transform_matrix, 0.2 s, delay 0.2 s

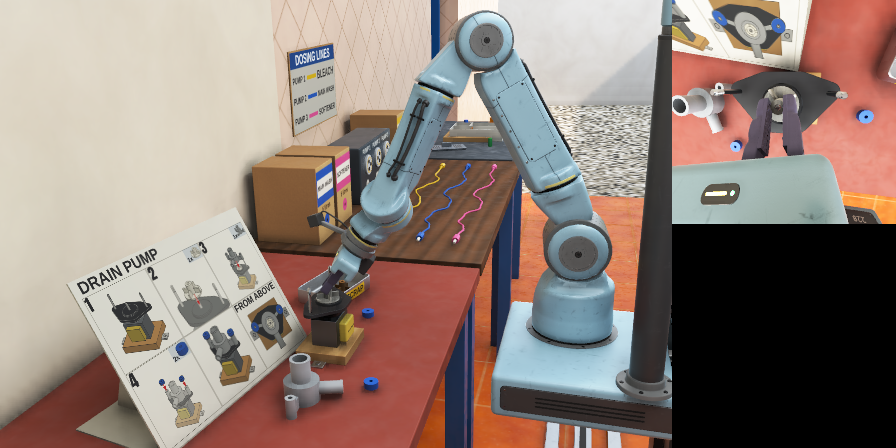R 499 141 134, 58 12 -80, 20 -98 0, 14. Base. Camera 51 1283 643, 33 -89 -30, -94 -33 -5
matrix: 0.786 0.201 0.584 0.499 0.160 -0.980 0.122 0.141 0.597 -0.002 -0.802 0.134; gripper: 0.014
base: 0.000 0.000 0.000

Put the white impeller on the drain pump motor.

matrix: 0.788 0.197 0.583 0.498 0.159 -0.980 0.117 0.141 0.595 0.000 -0.804 0.131; gripper: 0.000
